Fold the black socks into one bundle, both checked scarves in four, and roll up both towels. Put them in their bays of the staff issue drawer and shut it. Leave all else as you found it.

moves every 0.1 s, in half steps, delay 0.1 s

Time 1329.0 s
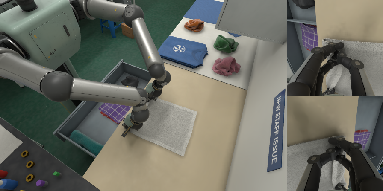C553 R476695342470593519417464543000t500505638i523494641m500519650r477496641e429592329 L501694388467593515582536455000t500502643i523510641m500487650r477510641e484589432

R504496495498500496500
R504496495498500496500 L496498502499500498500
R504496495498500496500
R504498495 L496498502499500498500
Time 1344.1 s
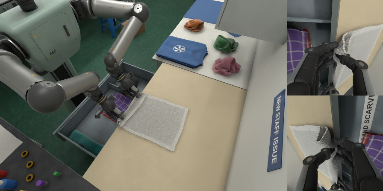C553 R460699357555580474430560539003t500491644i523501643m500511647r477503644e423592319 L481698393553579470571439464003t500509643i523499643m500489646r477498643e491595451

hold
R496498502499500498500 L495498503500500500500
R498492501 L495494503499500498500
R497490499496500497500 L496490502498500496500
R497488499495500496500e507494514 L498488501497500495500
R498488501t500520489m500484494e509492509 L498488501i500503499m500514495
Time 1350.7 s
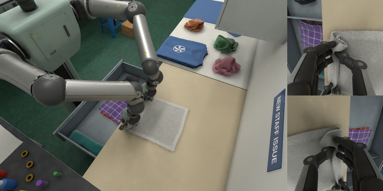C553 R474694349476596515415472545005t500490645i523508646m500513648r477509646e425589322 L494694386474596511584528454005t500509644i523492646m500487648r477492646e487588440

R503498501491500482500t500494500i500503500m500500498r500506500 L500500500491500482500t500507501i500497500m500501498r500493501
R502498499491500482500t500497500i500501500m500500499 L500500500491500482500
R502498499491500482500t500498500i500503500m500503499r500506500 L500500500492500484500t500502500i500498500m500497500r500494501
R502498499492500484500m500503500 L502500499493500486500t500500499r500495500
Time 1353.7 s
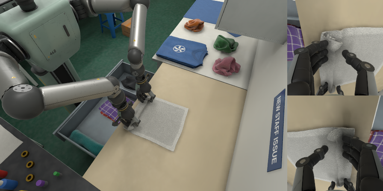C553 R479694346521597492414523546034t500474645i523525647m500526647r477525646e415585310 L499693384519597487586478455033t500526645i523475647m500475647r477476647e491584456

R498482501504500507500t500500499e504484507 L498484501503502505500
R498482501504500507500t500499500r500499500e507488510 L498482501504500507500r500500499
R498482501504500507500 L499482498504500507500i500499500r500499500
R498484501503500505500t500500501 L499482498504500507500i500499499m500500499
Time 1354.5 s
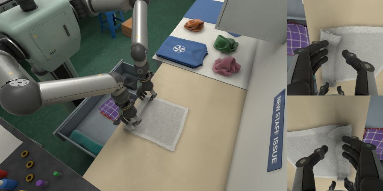C553 R479687346511599497413511547034t500474645i523524647m500525647r477524647e416581311 L499686384508599492588489453033t500526645i523476646m500476646r477476647e491580455

R481498510503500505500 L483496511503500505500
R479498511503498505500 L481496512503500505500
R479498511503498505500 L479496511503500505500
R480498513503500505500 L479496511503500505500
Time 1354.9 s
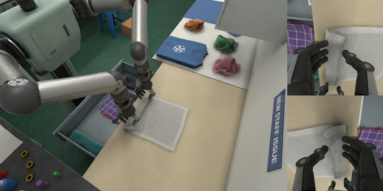C553 R476686348507600499412507547033t500474645i523524647m500525647r477524647e416580311 L496685386504600494588493453033t500526645i523476646m500476646r477476647e491580456

R480498513504500507500 L479498511505500504500
R481496510504500507500 L480498513505500504500
R481496510503500505500 L479498511504500507500
R479498511503500505500 L481498510504500507500
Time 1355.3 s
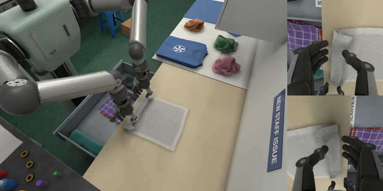C553 R472686350502600502412501547033t500474645i523524647m500525647r477524647e415580310 L492685388501600497588498453033t500526645i523476646m500476646r477476647e491580456

R482498509 L483498511
R491498505501500502500 L490498507501500502500
hold
hold
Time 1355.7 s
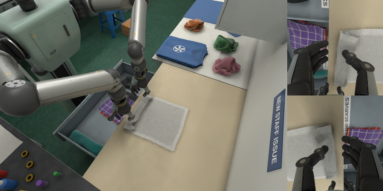C553 R469685352500600503412498547033t500474645i523524647m500525647r477524647e415580310 L489685390497600499588502453033t500526645i523476646m500476646r477476647e491580457

hold
hold
R500506500 L500504500
R500512500 L502512499
R502516499 L504516498
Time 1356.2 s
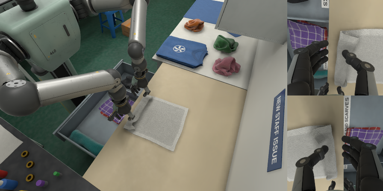C553 R469686352499600503412498547033t500474645i523524647m500525647r477524647e415581310 L489685390497600499588502453033t500526645i523476646m500476646r477476647e491580457

R504514498 L504514498
R502514499 L501514497
R500514500 L501514497
R501514497 L502514499
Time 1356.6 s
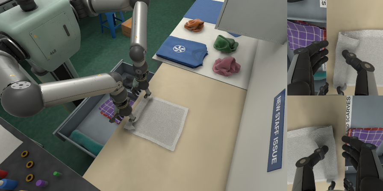C553 R470690352499600503412498547033t500474645i523524647m500525647r477524647e416583310 L490689389497600499588502453033t500526645i523476646m500476646r477476647e491582456

R501514497 L502514499
R500512500 L500510500
R498508501 L500508500
R498506501 L498506501
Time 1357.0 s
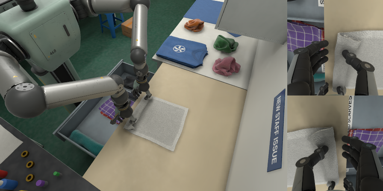C553 R470693351499600503412498547033t500474645i523524647m500525647r477524647e417585311 L491692389497600499588502453033t500526645i523476646m500476646r477476647e491584455

R498506501 L498506501
R498506501 L498506501
R498506501 L498506501e498500492
R498506501 L498506501
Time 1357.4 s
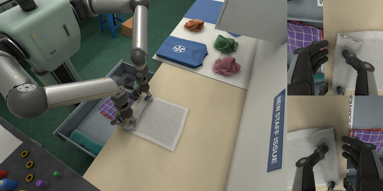C553 R470694351500600503412498547033t500474645i523524647m500525647r477524647e417586311 L491694389497600499588502453033t500526645i523476646m500476646r477476647e491586455

R497506499e506500508 L498506501
R497506499 L498506501t500499500
R496506502 L496508502t500499500
R493506504 L493508504t500501500
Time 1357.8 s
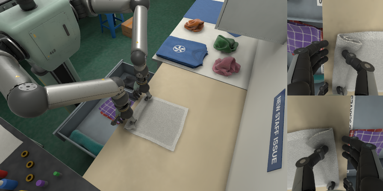C553 R470695351500600503412498547033t500474645i523524647m500525647r477524647e417586312 L491695389497600499588502453032t500525645i523476646m500476646r477476647e491585454

R488504507 L488504507t500501500
R486504507 L486504507
R483504507 L485506510
R481504508t500502500 L483506511t500498500
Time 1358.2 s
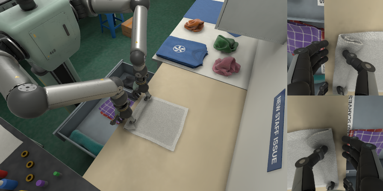C553 R469696352500600503412499547035t500473645i523524647m500525647r477524647e417586311 L490695389498600498588501453034t500528645i523476646m500476646r477476647e491585455

R484504508 L482504509t500497500
R484504508t500503500 L484504508
R482504509 L484504508t500496500
R482504509t500504500 L485504510t500496500
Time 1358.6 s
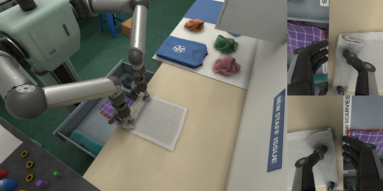C553 R467696353501600503412499547035t500472645i523524647m500525647r477524647e416586310 L487695390498600498588501453035t500528645i523476646m500476646r477476647e492585456

R482504509 L483506511t500495500
R484504508t500504500 L482506509
R483504507t500504500 L484504508
R483504507 L485504510t500496500
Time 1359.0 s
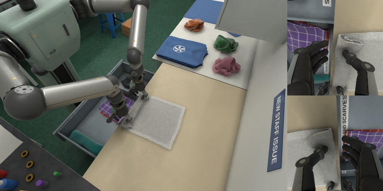C553 R464696355501600503412499547034t500473645i523524647m500525647r477524647e416586310 L485695392498600498588501453033t500526645i523476646m500476646r477476647e492585457

R482504509 L483506511
R482504509t500504499 L485506510
R482504509 L485504510
R483504507 L482504509
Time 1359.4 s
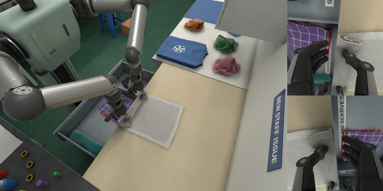C553 R462696356501600503412499547033t500474645i523524647m500525647r477524647e415586309 L483695393498600498588501453032t500525645i523476646m500476646r477476647e492585458

R483504507 L482506509
R484502508 L484506508
R484502508t500502500 L485504510
L489506508t500498499
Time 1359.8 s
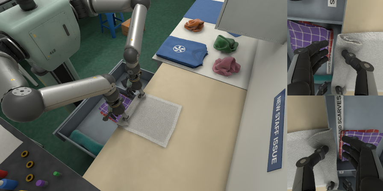C553 R459696357500600503412499547032t500475645i523524647m500525647r477524647e415586308 L480695394498600498588501453032t500525645i523476646m500476646r477476647e492585459

hold
hold
Lt500498500
R494504501500500500500t500501500 L493504504500500500500
R492506502495500491500 L493508504496500493500t500499500
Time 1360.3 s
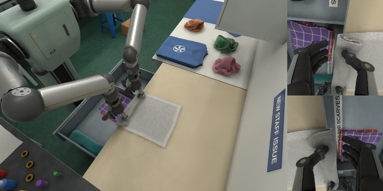C553 R458696358500600503412499547032t500475645i523524647m500525647r477524647e414587308 L479695395498600498588501453032t500525645i523476646m500476646r477476647e492586459

R493508504492500484500 L492510506492500484500m500499500
R493508504490500481500t500501500 L492510506490500481500
R493508504489500479500t500499500i500501500m500501500r500501500 L491512505489500479500t500500501i500499500r500499500
R493508504489500479500 L491512505489500479500
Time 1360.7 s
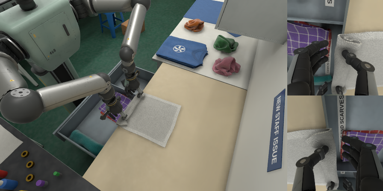C553 R458697358511599498412511547032t500475645i523524647m500525647r477524647e414587307 L479696395508599493588489454033t500526645i523476646m500475646r477476647e492586461

R493508504489502479500t500499500 L493510504490500481500t500501500i500498500m500499500r500498500
R495508503489502479500t500498500i500501500r500501499e515504515 L493512504490500481500t500501500
R497508504490500481500e515506515 L495512503490500481500i500499500r500499500e499510485
R497506504490500481500 L496510502490500481500
